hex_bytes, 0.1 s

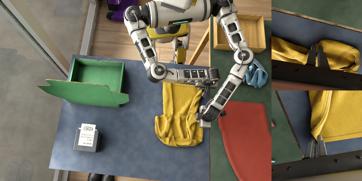R 382 1196 383, 0 100 0, -100 0 8, 6. L 356 1192 192, 0 100 -1, -10 -1 -99, 6. Base. Camera 1220, 0 96 29, 100 0 0

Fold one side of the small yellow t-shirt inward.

8068177727ED8177C7FDF8028087597F27FB80DFCD800800800
